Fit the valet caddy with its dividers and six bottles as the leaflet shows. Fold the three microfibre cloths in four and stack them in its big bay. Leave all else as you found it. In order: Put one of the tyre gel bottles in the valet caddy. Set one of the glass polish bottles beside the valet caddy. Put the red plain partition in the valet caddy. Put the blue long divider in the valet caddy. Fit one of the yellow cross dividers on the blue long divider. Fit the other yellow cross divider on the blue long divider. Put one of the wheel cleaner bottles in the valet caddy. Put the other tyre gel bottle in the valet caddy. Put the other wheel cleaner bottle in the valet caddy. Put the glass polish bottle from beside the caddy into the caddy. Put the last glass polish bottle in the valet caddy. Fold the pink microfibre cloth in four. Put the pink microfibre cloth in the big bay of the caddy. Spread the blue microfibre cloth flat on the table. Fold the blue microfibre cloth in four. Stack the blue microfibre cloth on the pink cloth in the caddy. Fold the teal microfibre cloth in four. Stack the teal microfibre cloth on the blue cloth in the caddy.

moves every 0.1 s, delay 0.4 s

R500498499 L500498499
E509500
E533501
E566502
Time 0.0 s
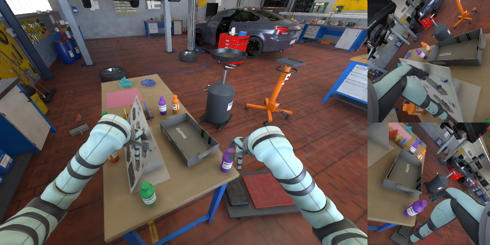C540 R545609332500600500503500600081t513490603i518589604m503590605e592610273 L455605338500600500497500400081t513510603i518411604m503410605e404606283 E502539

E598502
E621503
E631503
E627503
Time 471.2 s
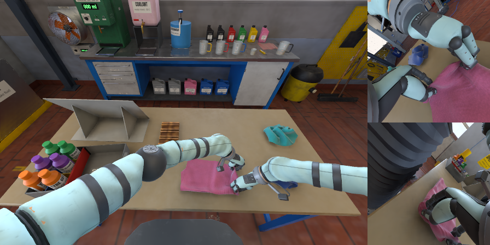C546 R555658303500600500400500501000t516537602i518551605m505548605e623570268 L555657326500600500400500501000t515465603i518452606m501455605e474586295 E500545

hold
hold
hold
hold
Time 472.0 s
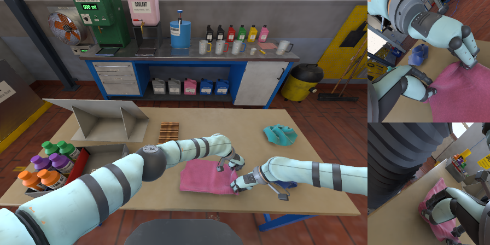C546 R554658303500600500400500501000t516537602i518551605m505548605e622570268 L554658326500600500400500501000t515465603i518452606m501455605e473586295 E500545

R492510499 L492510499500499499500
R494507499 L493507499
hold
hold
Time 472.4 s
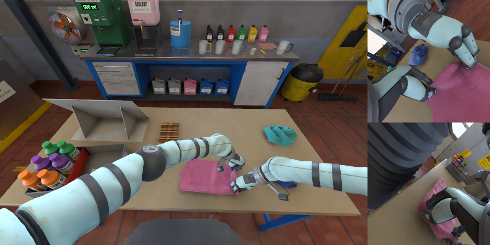C546 R554658303500600500400500501000t516537602i518551605m505548605e623570268 L555658326500600500400500501000t515465603i518452606m501455605e473586295 E500545

hold
hold
hold
hold
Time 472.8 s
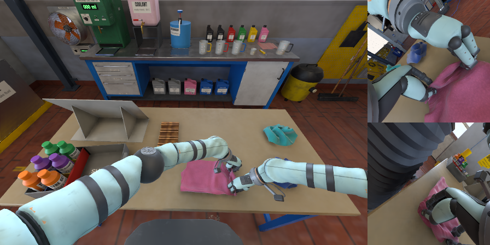C546 R552661303500600500400500500000t516537602i518551605m505548605e621573269 L553661326501600500400501500000t515465603i518452606m501455605e471588295 E500545

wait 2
L499499499
hold
R500499498t501523488i498479490m499491495 Lt502470483i497525487m503511494
R501499498t500517492i498482493m499493497 L498498499t500482492i498516493m503505497
R501499499t500515493i498484494 Lt498500500i499502499m503497500
R502499499t499506498i500490497m501497499 Lt498506501i500498499m502494500
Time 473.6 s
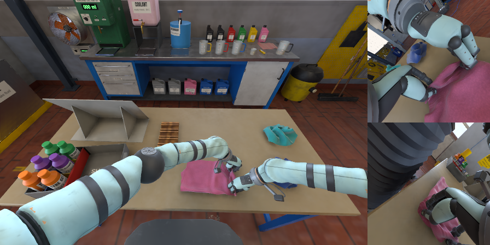C546 R552661303500600500400500501000t516537602i518551605m505548605e621573269 L553661326500600500400500501000t515465603i518452606m501455605e472588295 E500545

R502499499t499493501i502499499m501503500 Lt498508501i501497499m501494500
R502499499t499489502i502503500m500505500 Lt497510501i501495499m501493500
R502499499t498488502i501504500m500506500 Lt499507500
R502499499t498488501i501507500m500506500 Li500495500m500496500
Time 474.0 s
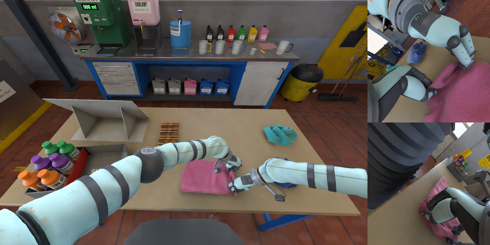C546 R553661303500600500400500501000t514536602i516550606m503548605e622573269 L552661326500600500400500500003t514467604i517451606m503452605e471588295 E500545

R501499499t499493501i500505500m500505501 Lt500504500i500495501m500496501
R501499499i500504500m500504500
R502499499t500497500i500504500m500504500 Lt500505500i500495500m500495500
R502499499t500497500i500504500m500504500
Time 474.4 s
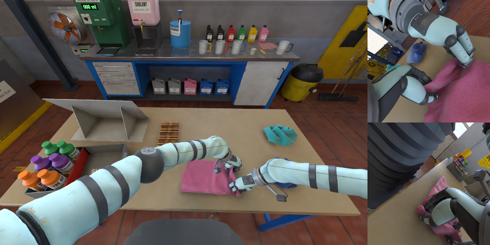C546 R555661303500600500400500501015t513526604i518553605m503553605e622573268 L552661326500600500400500500017t512476604i518447605m504446605e471588295 E500545

R502499499t500496500i500504500m500504500 Lt500504500i500496500m500496500
R502499499t500496500i500505500m500504500 Lt500504500i500496500m500496500
R502499499t501496500i500506500m500505500 Lt500505500i500495500m500495500
R502499499t501496500i500506500m500505500
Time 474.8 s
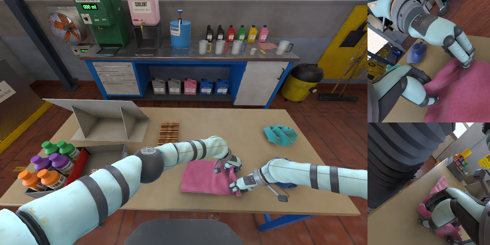C546 R556661303500600500400500501026t512520605i518559605m504559605e622573267 L552661326500600500400500500026t512480604i518441605m504441605e471588295 E500545

Ri499505500m500505500
R500500499t500498500
hold
hold
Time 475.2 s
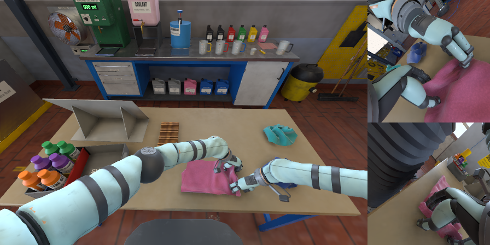C546 R557661303500600500400500501038t513515605i518565605m503565605e623572267 L552661326500600500400500500037t512485604i518435605m504435605e471588295 E500545

hold
R499492499m500500501 L499491499
R498484499i500500501 L498482499
R498477499i501498500m500499500 L497476498
R499473500500501499500m500498500 L496472498500499501500
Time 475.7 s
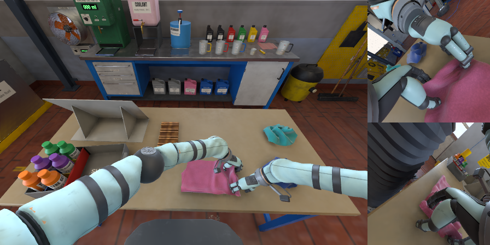C546 R557661303500600500400500501042t513513605i517567605m503567605e623573267 L552661326500600500400500500039t512486604i518435605m504435605e471588295 E500545

R499474501500506500500 L493472499500495501500
R500478502500512500500m500499500 L488474500500490500500
R501483503500514500500 L485480500500487500500
R501487503500515500500 L484487500500485500500e484477513
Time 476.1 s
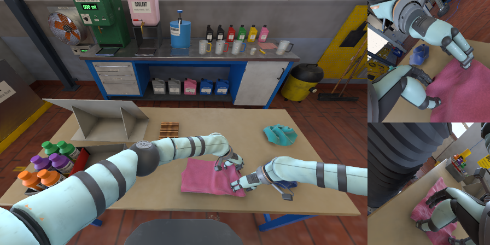C546 R557654303500600500400500501042t513513605i518567605m503567606e624566266 L552653326500600500400500500039t512486604i518435605m504435605e465582301 E500545

R502491503500516500500 L483492500500484500500e487481510
R502493503500515500500 L483495500499484500500e487489507
R501493503500515500500 L484496500499484500500
R500493503500516500500 L484496500500484500500
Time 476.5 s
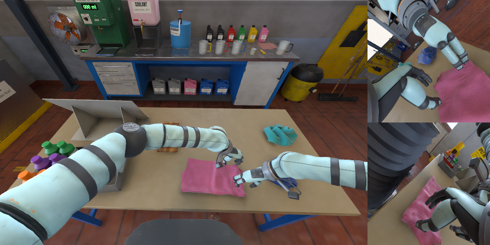C546 R558646304501600500401500515040t513513605i518566605m503566606e626561264 L548644327499600501401499487039t512486604i518435605m504435605e459575307 E500545

R501494503500516500500 L484495500500484500500
R501495503500515500500 L484495500500484500500
R501495503500515500500 L484496500500484500500
R502496503500516500500 L484496500500485499500
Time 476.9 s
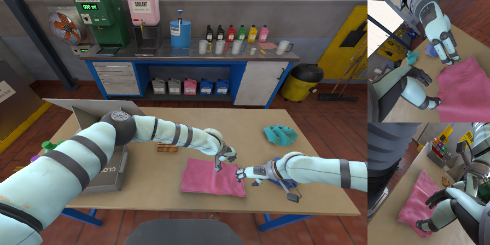C546 R559643306501600500408501539040t513513605i518566605m503566606e627557261 L541642327499600500407499463039t512486604i518435605m504435605e452569311 E500545

R501496503500516500500 L484496500500485499500
R501496503501516500500 L484496500500484500500
R501496503501515500500 L484496501500484501500
R502496503500515500500 L484497501500484500500
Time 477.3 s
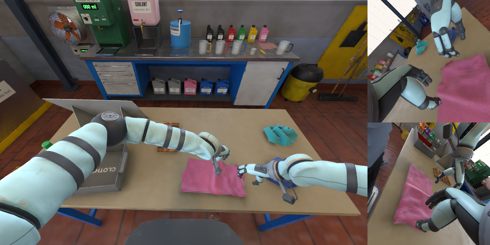C546 R560641308500600499421501562040t513513605i518566605m503566606e629559256 L533640328499600500420500439039t512486604i518435605m504435605e444572311 E500545

R502496503500516500500 L483497500500484500500e494501500
R501496503500516500500 L483496500500485500500
R501496504501516500500 L484496500500485500500
R501496503501515499500 L484496500500484501500
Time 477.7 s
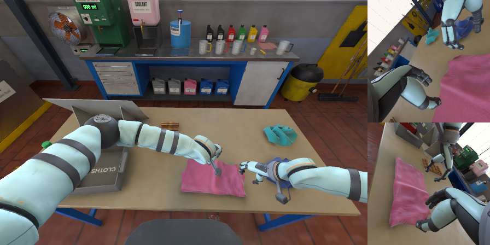C546 R561640309500600500436500577040t513513605i518566605m503566606e629562254 L527639328500600500435500424039t512486604i518435605m504435605e441573311 E500545

R501496503500515500500 L484496501500484501500
R502496503500516500500 L484496501500485500500
R502496503500515499500 L484496500500485500500
R501496503500515499500 L484497500500485500500
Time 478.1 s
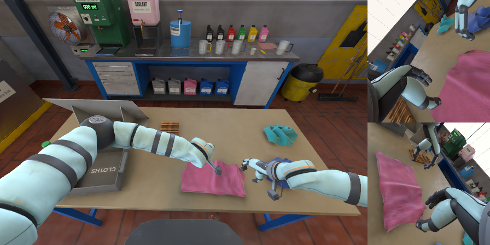C546 R563639312500600500459500591040t513513605i518566605m503566606e629567252 L520638329500600500458500409039t512486604i518435605m504435605e437575311 E500545

R500496503500514500500 L486497500501486500500
R501496502501512500500e497506504 L488496500501488501500e501498500
R501497501501509500500 L490497500500491501500
R500498501500506500500 L493497500500493500500
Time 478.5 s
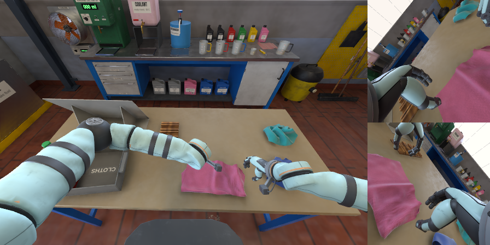C546 R564638313500600500479500598040t513513605i518566605m503566606e628571252 L513637330500600500478500402039t512486604i518435605m504435605e435576310 E500545

L496498499
R499498499500501499500
hold
hold
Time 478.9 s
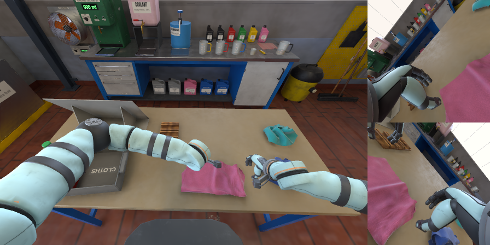C546 R565637315500600500497500600040t513513605i518566605m503566606e627574253 L508637330499600500496500400039t512486604i518435605m504435605e434576310 E500545

R497503502500501500500t500501500m500499500 L498504500500502500500
R495508504500502500500 L498510502500504500500i500501500m500501500
R494513506500503500500t500505500i500497500m500498500 L498515503500505500500
R494516508500504500500t500501500i500498500 L497518503500506500500t501499500i500500501m499500500
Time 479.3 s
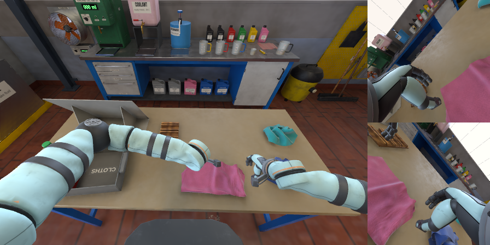C546 R565637315501600500501500600040t513513605i518566605m503566606e626575253 L508636330500600500499500400039t512486604i518435605m504435605e434576310 E500545

R494517509501505500500t500505499i500497500m500498499 L497520503500507500500i500501500m500501500
R494518508501505500500t500499500i500499500m500499500 L498521503500507499500i500501500
R494520505500504500500 L498522503500506499500t500495500i500503500m500502500
R495521503500502500500 L498520502500505500500t500499500i500501500m500501500
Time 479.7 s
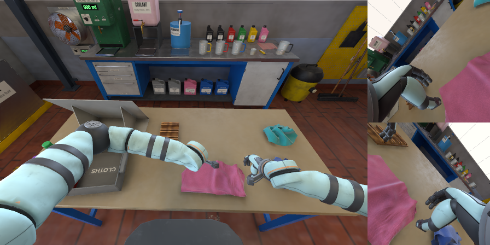C546 R563641317500600500503500600038t513514605i518565605m503565605e624580255 L507641331499600500494500400039t512486604i518435605m504435605e433578310 E500545

R497519502501501500500t500499500 L499519500500503500500e503506498
R499516500501501500500 L499516500
R499512499500501500500 L499512500500501499500
R499508499 L499508499
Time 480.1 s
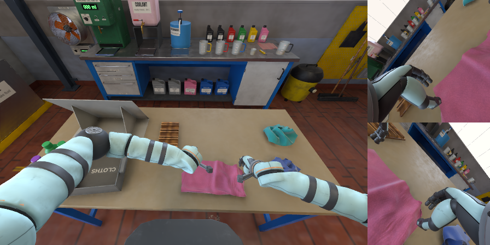C546 R561650321500600500511500599035t513516604i518563605m504563605e619590257 L507651333500600500484500401036t513485604i518436605m504436605e432582308 E500545

R499504499 L499504499
R499500499m500501500
hold
hold
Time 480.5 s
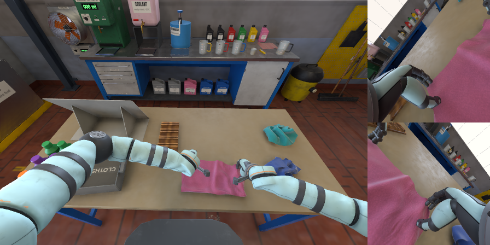C546 R560658322500600500512500599036t513515604i518563605m504563605e616595256 L506659334500600499481500402035t513485604i518437605m503437605e433585306 E500545

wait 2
R499499499 L499499499
R499500499 L499500499
hold
L499499499
R499499499 L499500499
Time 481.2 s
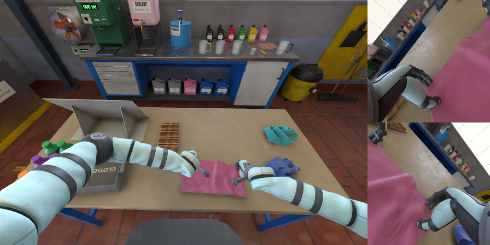C546 R560659321500600500512500599036t513515604i518563605m503564605e616595256 L507660334500600500481500402035t513485604i518437605m503437605e433586306 E500545

R499500499 L499501499
hold
L499500499
R499499499 L499500499
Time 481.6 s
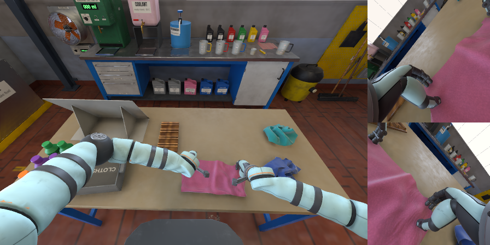C546 R560660321500600500512500599036t513515604i518563605m503564605e616595256 L507660333500600500481500402035t513485604i518437605m503437605e433586306 E500545

R499500499t500503500i500498500m500497500 L499500499t500498500i500502500m500502500
Rt501511498i499494499m500496499 Lt501490499i500507499m500503499
R499499500t502522495i499486497m500492498 Lt502479495i499514497m500507498
R499500500t502527491i499482495m500490497 Lt503473491i499518495m500509497
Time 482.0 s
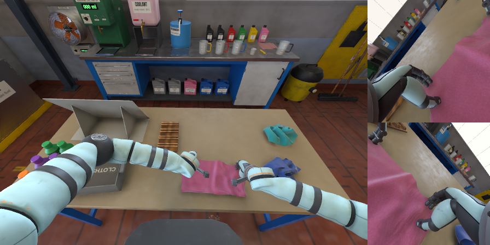C546 R560660321500600500512500599036t513515604i518563605m503564605e616596256 L507661333500600500481500402035t513485604i518437605m503437605e433586306 E500545

Rt501516495i500489497m500493498 L499500500t501483495i500511497m500507499
R499500499t500502500i500498500m500496500 L499500499t498516504i501489503m500496502
R499498499t498479506i501514504m500507502 L499498499t498523505i501485503
Rm500508502 L499498499t498521504i500485502m500492502
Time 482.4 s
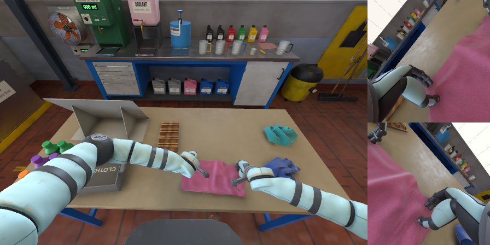C546 R560661322500600500512500599021t514525603i517557604m504560605e616596256 L507661334500600499481499402022t513477603i518444604m504440604e434587306 E500545

Lt499514502i500490501m500495501
Lt500509501i500494501
Rt500496500i500503500 Lm500497501
Rt500497500 Li500498500
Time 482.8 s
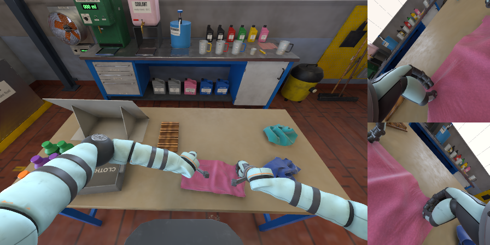C546 R560661322500600500512500599006t514534601i517551603m503554604e615596256 L507661334500600500481500402019t513475603i518444605m503442605e433587306 E500545

Rt500500501i500501500 Li500499500
R499496499t500504500i500496500m500496500 L498498498i500501500m500499500
R499492499 L498494497500499500500t500504500
R500488500500499500500t500506500i500495500m500496500 L498488497500498500500t500501500i500503500m500501500
R500483500i500495500m500496500 L497482496500497500500t500496500i500503500
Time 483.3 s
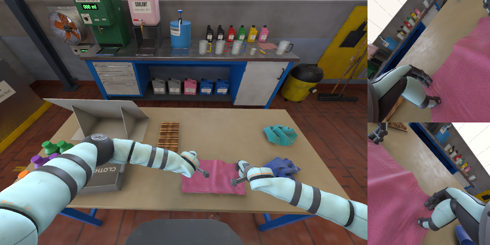C546 R560661322500600500512500599030t512518604i518560605m503561605e616596256 L507661334500600500481500402035t512485605i518435606m503438605e434586306 E500545

R500481499500499500500t500504500i500495500m500496500 L497480495500497500500t500494500
R499481499t500504500i500495500m500496500 L497481495500498500500m500501500
R499481500500499500500t500505500i500495500m500496500 L497481495500498500500
R500481500i500495500m500496500 L497481495500497500500e498490504
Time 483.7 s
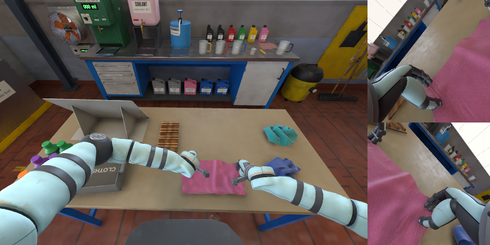C546 R561657322500600500511500599021t513523604i518556605m504557605e617594256 L506658333500600499483499401039t512488605i518437606m503438606e432585306 E500545

R500484500500499500500t500505500i500495500m500496500 L497483496500497500500
R499489500t500505500i500495500m500496500 L498488497
R499493499t500505500i500494500m500496500 L499493498
Rt500505500m500495500
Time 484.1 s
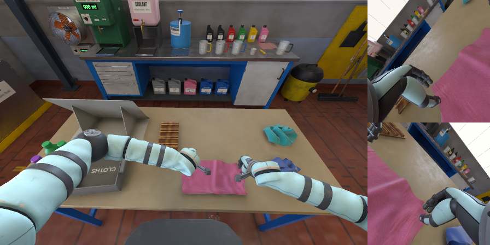C546 R561650322500600500510500599012t513527605i518551605m504552605e619591257 L505651331500600499486499401032t512483605i518438606m503439606e430583307 E500545

Rt500504500m500495500
Rm500495500
Rt502516494i499489496m500496498
Rt502520491i498486494m500495497
